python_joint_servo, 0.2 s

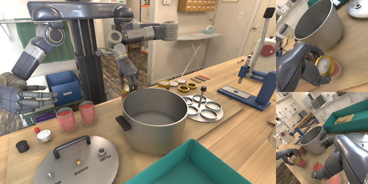R joints 72 52 -48 77 113 -94 9, 455 -297 205, -25 91 -35, 96 27 0, 79, tips 15 0 125, 24 94 126, 6 94 125, -10 40 66, -21 39 60. L joints 19 91 -95 117 53 -94 104, 413 28 106, 0 1 -100, -99 -10 0, 58, tips 15 -11 124, 24 -83 125, 6 -83 125, -10 -40 63, -21 -39 57. Torso joints 590. Base. Camera 966 -279 450, -72 48 -50, 55 83 0
right.servo_j([1.255, 0.910, -0.830, 1.336, 1.978, -1.638, 0.159])
right.gripper.move(0.079)
right.move_thumb(0.015, 0.000, 0.125)
right.move_index(0.024, 0.094, 0.126)
right.move_middle(0.006, 0.094, 0.125)
right.move_ring(-0.010, 0.040, 0.066)
right.move_little(-0.021, 0.039, 0.060)
left.servo_j([0.323, 1.596, -1.659, 2.038, 0.923, -1.649, 1.819])
left.gripper.move(0.058)
left.move_thumb(0.015, -0.011, 0.124)
left.move_index(0.024, -0.083, 0.125)
left.move_middle(0.006, -0.083, 0.125)
left.move_ring(-0.010, -0.040, 0.063)
left.move_little(-0.021, -0.039, 0.057)
torso.move(0.590)
base.move(0.000, 0.000, 0.000)

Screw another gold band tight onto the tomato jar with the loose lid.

right.servo_j([1.254, 0.911, -0.830, 1.338, 1.978, -1.637, 0.161])
left.servo_j([0.491, 1.608, -1.687, 2.093, 0.900, -1.346, 1.468])
left.gripper.move(0.042)
left.move_thumb(0.017, -0.040, 0.119)
left.move_index(0.023, -0.066, 0.124)
left.move_middle(0.006, -0.067, 0.122)
left.move_ring(-0.010, -0.040, 0.061)
left.move_little(-0.021, -0.039, 0.056)
